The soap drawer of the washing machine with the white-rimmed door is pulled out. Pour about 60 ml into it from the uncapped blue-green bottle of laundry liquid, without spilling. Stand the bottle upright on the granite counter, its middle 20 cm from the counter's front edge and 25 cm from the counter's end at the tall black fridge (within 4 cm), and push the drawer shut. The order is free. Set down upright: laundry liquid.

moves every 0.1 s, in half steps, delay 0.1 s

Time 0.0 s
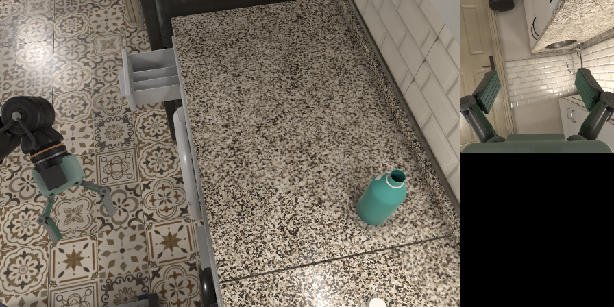C559 R433683318542556428590488543096e389659348

hold
B504500500
B515500500
B530500500
B544500501
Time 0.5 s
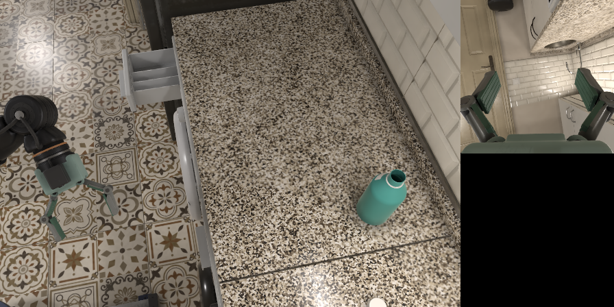C559 R436683319542556429589488543096e391659348

B554500501
B561500501
B564500501
B562500501
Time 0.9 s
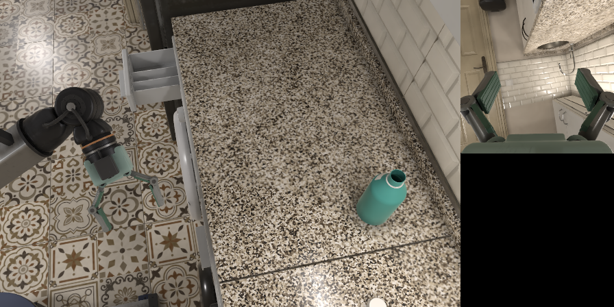C559 R459683324542556429589488543096e411659353

B555500501
B545500501
B533500500
B518500500
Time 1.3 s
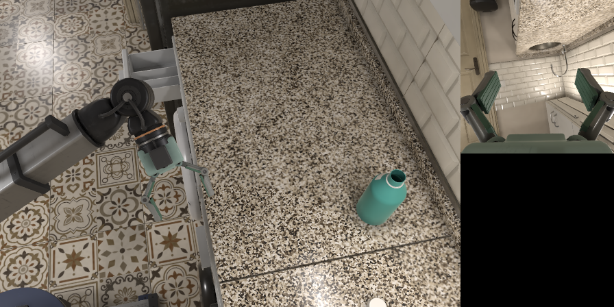C559 R480683329542556429589488543096e434659358

hold
hold
hold
hold
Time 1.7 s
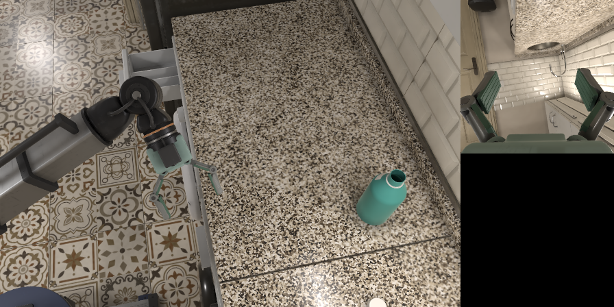C559 R482683330542556429589488543096e438659359

hold
hold
R514508505509506496500
R531516512521512492500
R557530520538522484500
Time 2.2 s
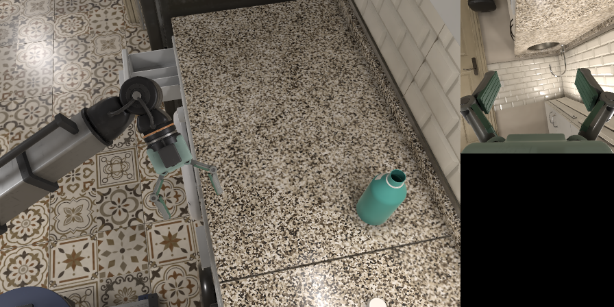C559 R483683330542557429590487543096e438659359

R574538525550528480500
R584544529558532477500
R589544528561534474500
R588546531561534474500
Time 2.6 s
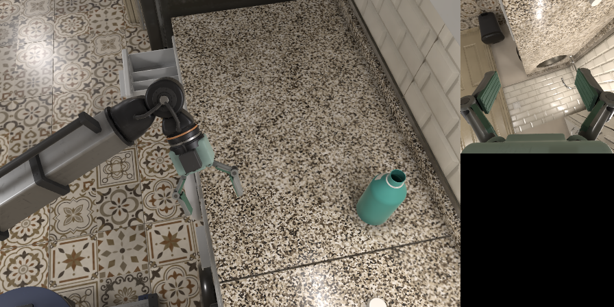C559 R494689334539570439592469523096e451658358

R588544531561534474500
R588546531561534474500
R590544530561534474500
R590544530561534474500
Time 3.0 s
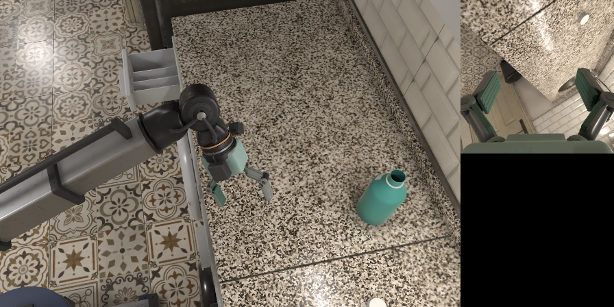C559 R510697339540582459587453490096e465658354

R588542531561534474500
R588542531561534474500
R588544531561534474500
R590542530561534474500
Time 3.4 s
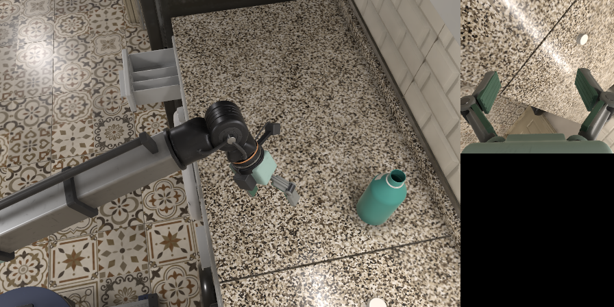C559 R525705345546587481574451454096e476662348

R590542530559534476500
R590542530559534476500
R590542530560534473500
R590542530560534473500
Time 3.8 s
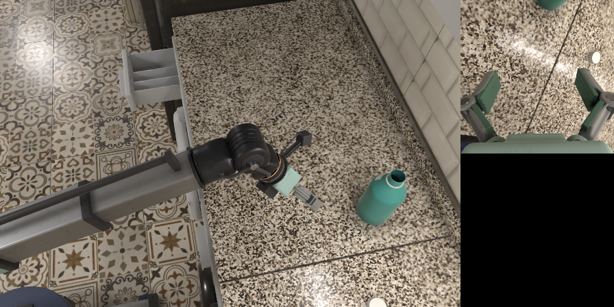C559 R541712350556583501555464425096e485670343

R588540527558532474500
R578536524552528476500
R563528520543524480500
R545520516532518486500
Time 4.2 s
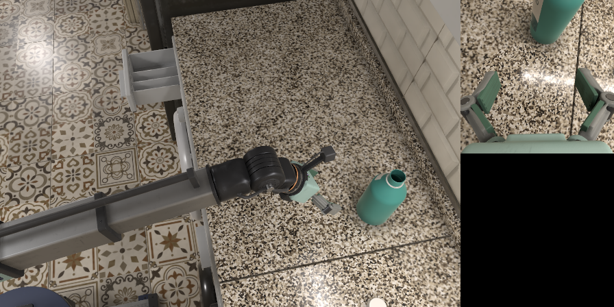C559 R556719355569570516535487407096e493682340

R531514512523512490500
hold
R507504502
hold
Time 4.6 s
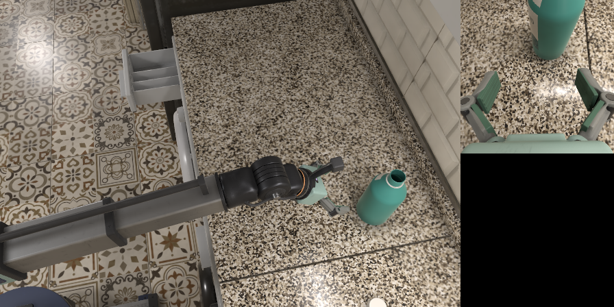C559 R563722358575563520526500403096e496689340

R500500500
hold
R503500498
R519508488
R540516480
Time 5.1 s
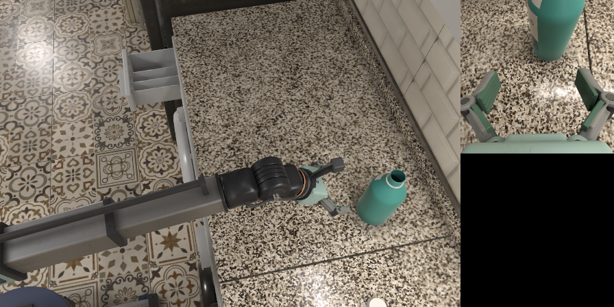C559 R563722358576562520526500403096e496689340

R570524480
R593530487
R607532499
R610530510
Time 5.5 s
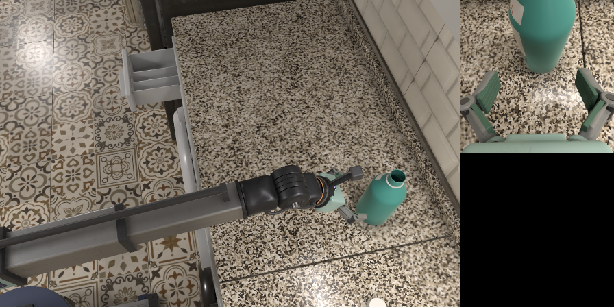C559 R575726355575563520526500403096e506692338

R596522515
R578516517
R555510514
R537506510
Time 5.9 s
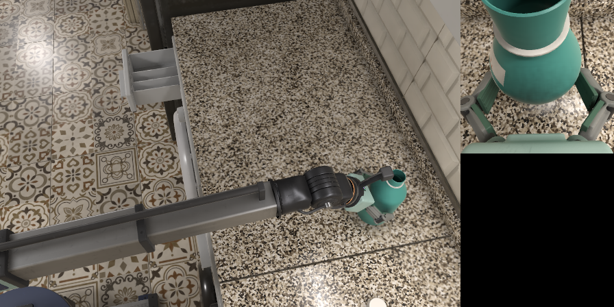C559 R591730357575563520526500403096e523696340

R521504504
R510502503
R503500500
hold
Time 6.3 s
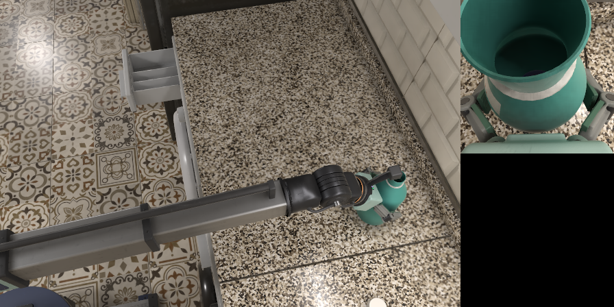C559 R595731358575563520526500403096e528697341

hold
hold
R500500500500502500477
hold
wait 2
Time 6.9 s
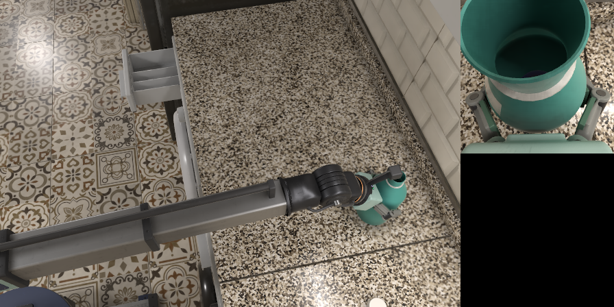C559 R595731359576562519525500403081e528697342

R500500500
R500490500
R500476500
R500458500
R500448500
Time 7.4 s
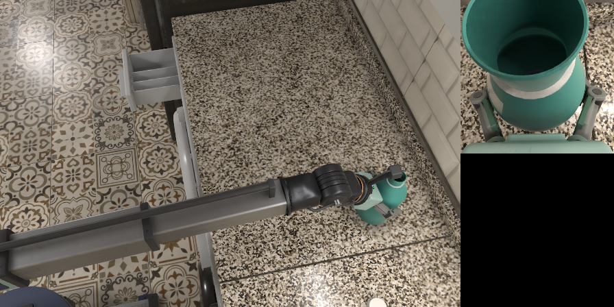C559 R595730358576563519525500403080e528695342

R500452500
R500462500
hold
hold
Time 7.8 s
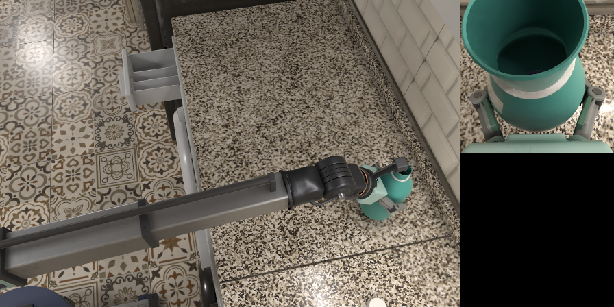C559 R595722358576563519525500403079e528688342

hold
R481496512
R460492527499498498500
R431486552
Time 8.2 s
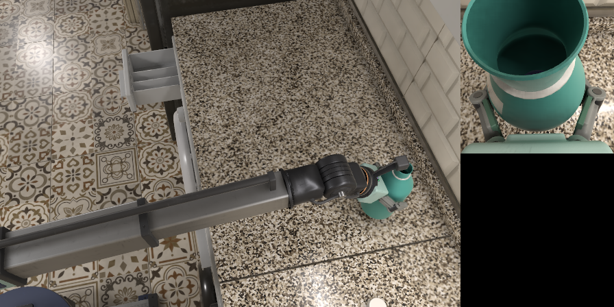C559 R595721359576563519525500403079e527688342

R410482567
R398482577500498500500
R393482578
R393484578500496500500
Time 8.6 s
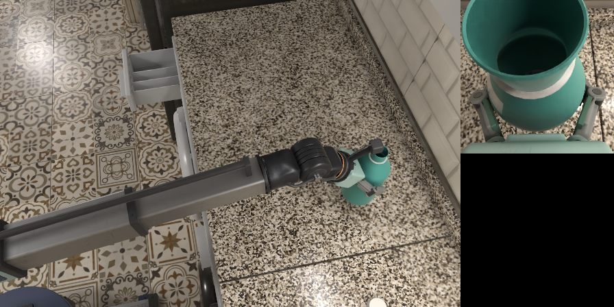C559 R581719369576562520526499403079e514686350

R393486578
R392488576
R390488577500498500500
R390488577
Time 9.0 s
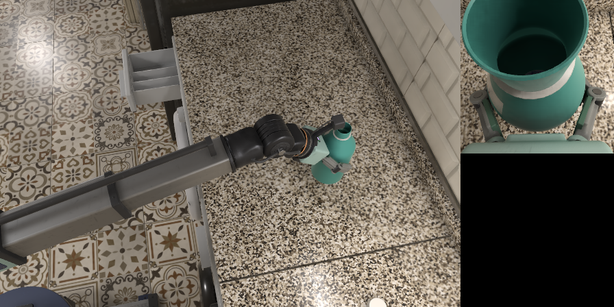C559 R562716382576562521527499404079e496684361

R393490578501498502500
R393490578
R393492578502496499500
R390492577
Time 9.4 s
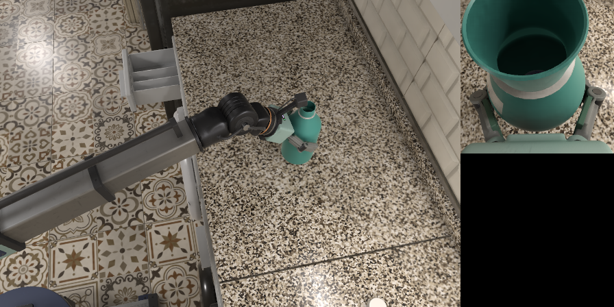C559 R544715395575562522528499404079e479683372

R392494576
R392496576
R393498578498498501500
R392500579496498501500
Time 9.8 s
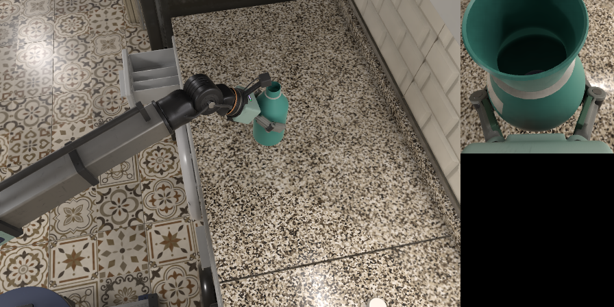C559 R525714408575562523529499404079e461682382

R392502576492498499500
R392504576488498497500
R392506576486498495500
R392508576481498494500
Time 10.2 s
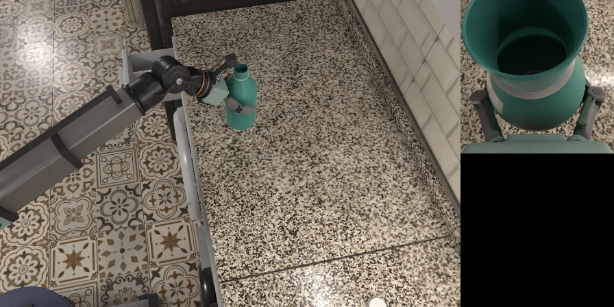C559 R506714422576562521530495405079e444683394

R392510576477498492500
R395512577471498492500
R395514577470498490500
R396518575464498489500
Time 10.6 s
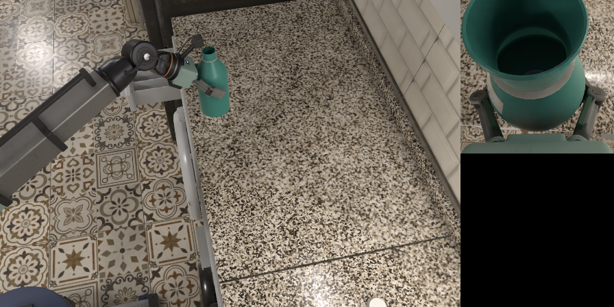C559 R487716435578561514531481407079e426685409

R396520575462498489500
R401524572458498487500
R407528570458498487500
R414530565456498485500
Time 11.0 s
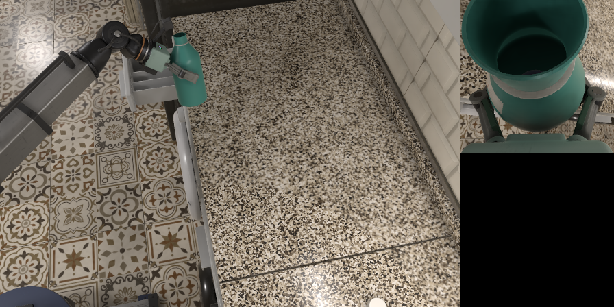C559 R469719447582557501530459414079e408690426

R418532561456498485500
R425536556456498485500
R430538553458498484500
R437542550456498485500
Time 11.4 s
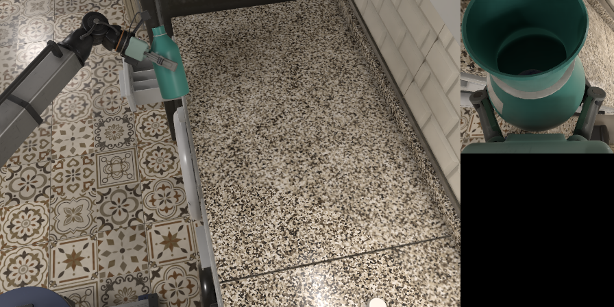C559 R455725458587547489525436428079e394699442

R443544548456498485500
R448548544456500485500
R453554540456500485500
R457558540458500484500
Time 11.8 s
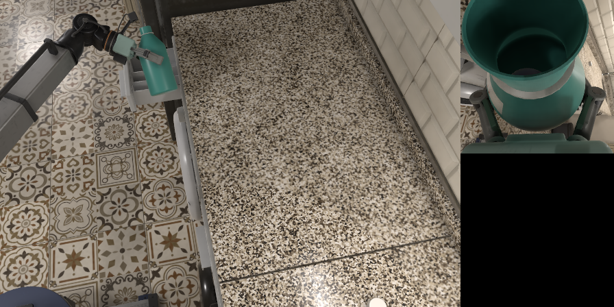C559 R444733466591535479519417447080e383713455

R464564535459500486500
R473562530463500488500
R481554522468500491500
R489542516477500492500
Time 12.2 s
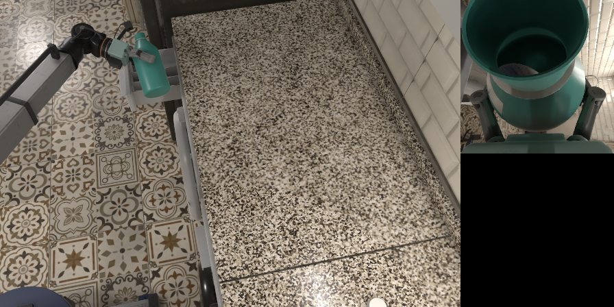C559 R438743473594520472511405469080e376729465

R492530509484500495500
R496518505
hold
hold
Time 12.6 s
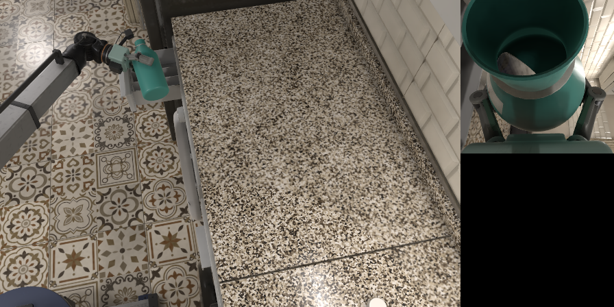C559 R436750475595513470507402480080e375738468

hold
R500498500486500495500
R500496500476500491500
R498496501466500488500
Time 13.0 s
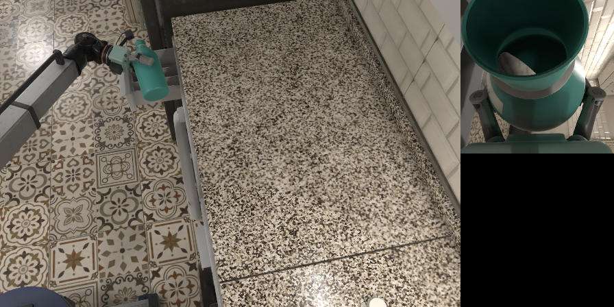C559 R436750475595512470507402482080e375739468

R500496503465500486500
R500496503469500488500
R498498504476500491500
R500498503482500493500
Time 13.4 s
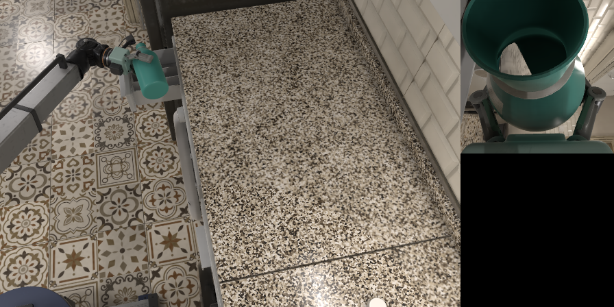C559 R436750475595499469499400502080e374746469

R498498501488500497500
R500498500493500498500
hold
hold
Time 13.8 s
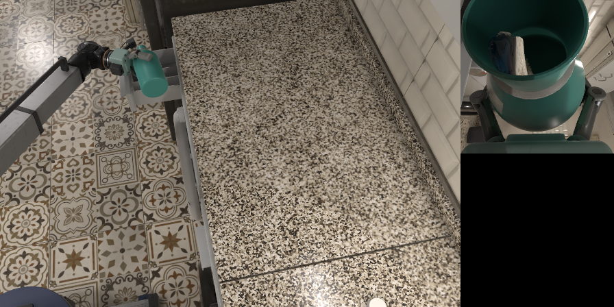C559 R436749476595493469496401510080e374748470

hold
hold
hold
hold
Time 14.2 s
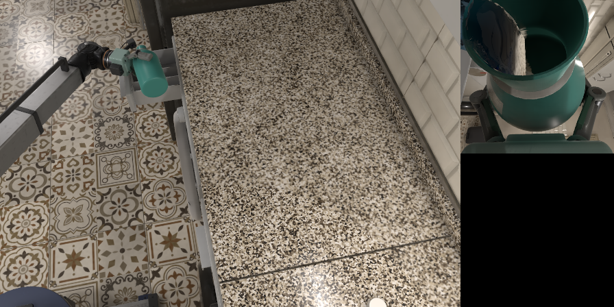C559 R436749475595493469496401511080e374748470

hold
hold
hold
hold
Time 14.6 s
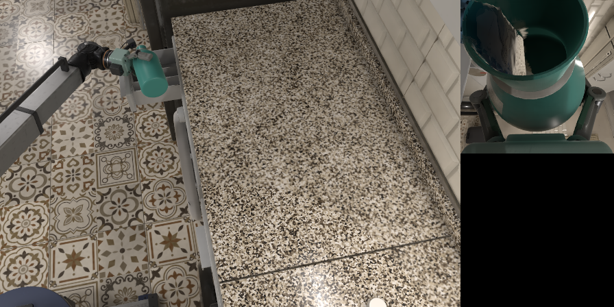C559 R436749475595493469496401510080e374748470

hold
hold
hold
hold
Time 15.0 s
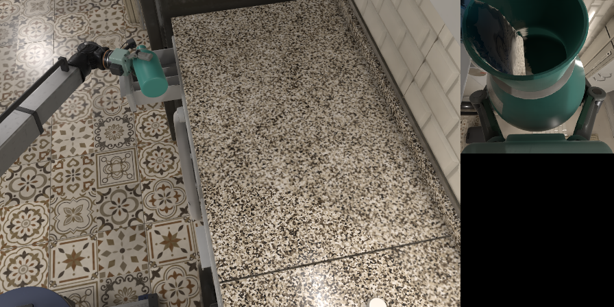C559 R436749475595493469496401510080e374748470

hold
hold
hold
hold
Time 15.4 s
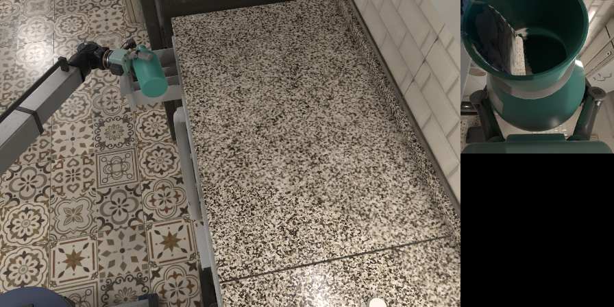C559 R436749475595493469496401510080e374748470

hold
hold
hold
hold
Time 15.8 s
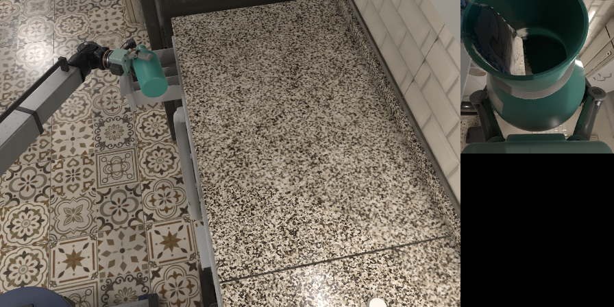C559 R436749475595493469496401510080e374748470

hold
hold
hold
R498498501497500500500
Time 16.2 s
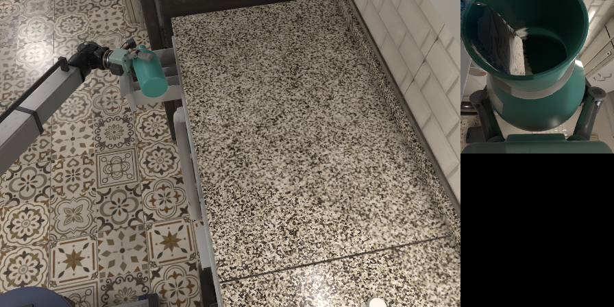C559 R436749475595493469496401510080e374748470

R500498503493500498500
hold
hold
hold
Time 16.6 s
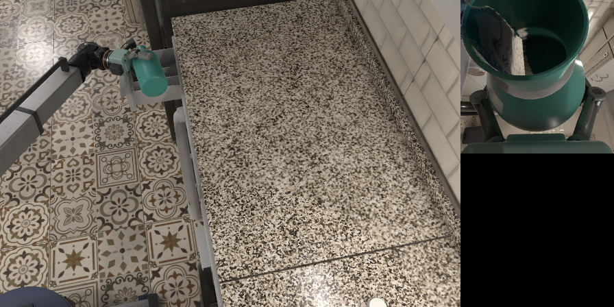C559 R436749476595491469495401513080e374749470

hold
hold
hold
hold
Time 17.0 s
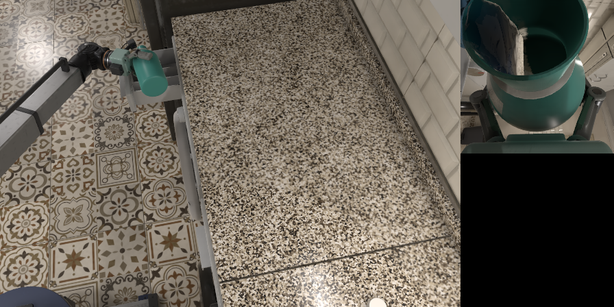C559 R436749476595491469495401513080e374749470

hold
hold
hold
hold
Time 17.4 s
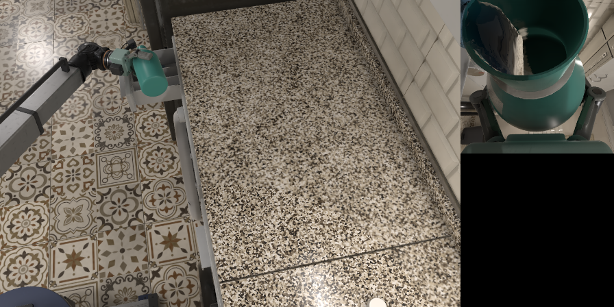C559 R436749476595491469495401513080e374749470

hold
hold
hold
hold
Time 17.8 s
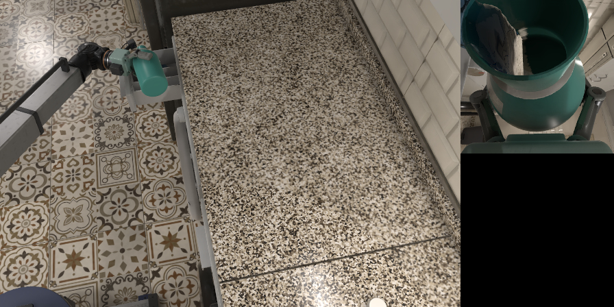C559 R436749476595491469495401513080e374749470

hold
hold
hold
hold
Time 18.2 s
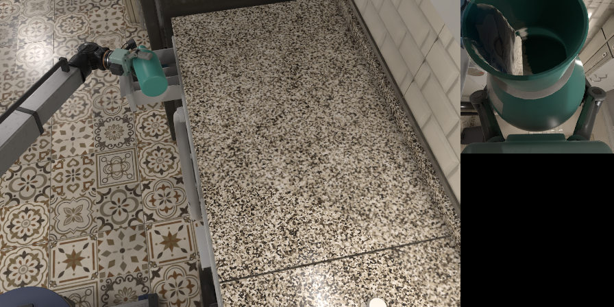C559 R436749476595491469495401513080e374749470

hold
hold
hold
hold
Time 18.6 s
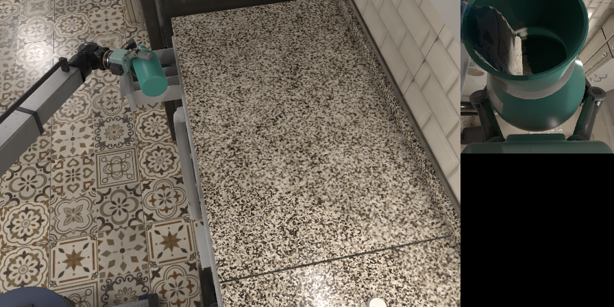C559 R436749476595491469495401513080e374749470

hold
hold
hold
hold
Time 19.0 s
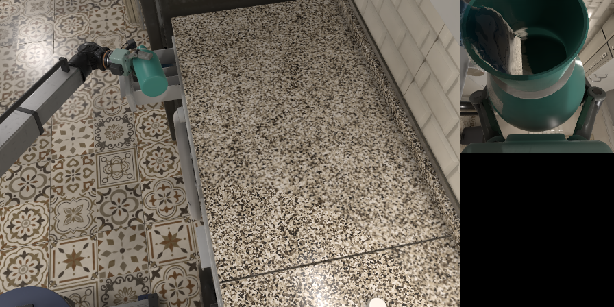C559 R436749476595491469495401513080e374749470

hold
hold
hold
hold
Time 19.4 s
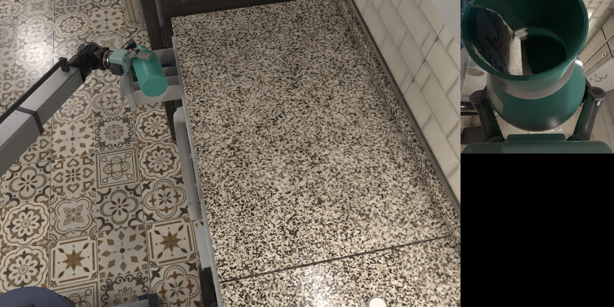C559 R436749476595491469495401513080e374749470

R500500497512500503500
R501502494524500509500
R502500493534500512500
R502500493535500514500
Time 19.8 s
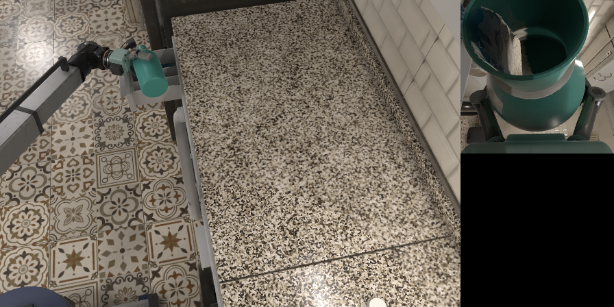C559 R436750476595494469496400508080e374748470

R502500496537500512500
R499498498537500512500
R497478500537500512500
R498456501536500515500
